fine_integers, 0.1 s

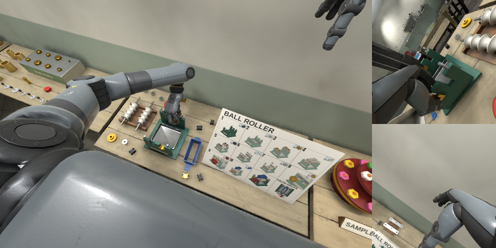R 522 -122 1378, 1 0 -100, 100 0 1, 96, tips 17 -13 122, 29 106 123, 6 107 125, -18 107 121. L 470 220 902, -5 -30 -95, 99 -12 -2, 27, tips 17 -25 123, 25 -68 124, 6 -68 124, -13 -40 67. Base. Head 22 60. Camera 112 25 1549, 46 18 -87, 37 -93 0
52165,-12241,137839,22189,22192,73,9600,1684,-1272,12193,2906,10597,12349,560,10700,12461,-1797,10679,12108,47041,21979,90155,21836,19452,-3608,2677,1656,-2498,12315,2548,-6844,12423,560,-6806,12428,-1311,-4021,6652,0,0,0,3792,10506

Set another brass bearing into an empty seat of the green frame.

52148,-12227,137850,22187,22192,74,9600,1682,-1267,12195,2905,10593,12350,560,10697,12462,-1797,10676,12109,46560,21958,91992,21542,19890,-3373,2698,1669,-2527,12316,2521,-6883,12403,560,-6814,12425,-1328,-4020,6666,-2,0,4,3793,10502
